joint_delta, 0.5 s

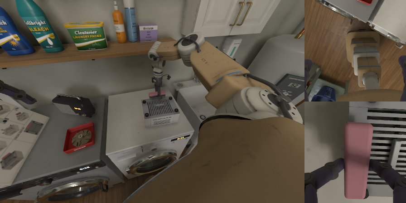R joints 103 41 -130 54 -68 26 -42, 459 -496 164, 0 0 -100, -83 55 0, 30, tips 0 -22 146, 0 25 146. L joints 156 -10 -146 72 -35 80 -90, 398 95 486, 0 0 -100, 0 -100 0, 126, tips 0 75 146, 0 -74 147. Torso joints 622. Base. Head -45 44. Camera 74 -61 645, 51 -51 -70, -71 -71 0

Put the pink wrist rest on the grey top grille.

R484495499485512503498485t500522491i500468487
